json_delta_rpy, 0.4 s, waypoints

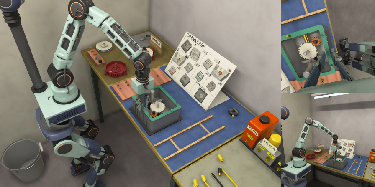R 340 -291 120, -1 -1 -100, -100 1 1, 24. Base. Camera -132 -1036 1061, 38 61 -70, 85 -53 0

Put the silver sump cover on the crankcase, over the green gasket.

{"arm": {"position": {"x": 0.0, "y": 0.0, "z": 16.6}, "rotation": {"roll": 0.0, "pitch": -0.1, "yaw": 0.0}}}
